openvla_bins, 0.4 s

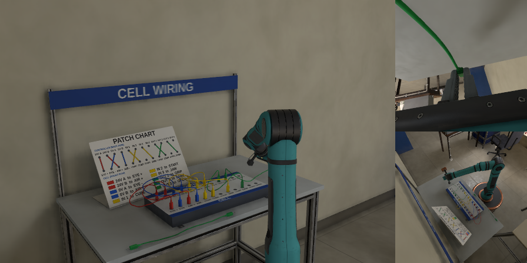R 389 178 1893, 55 63 54, -56 -20 80, 11. Camera 694, -2 -97 -24

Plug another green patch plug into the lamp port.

96 78 74 111 168 205 0
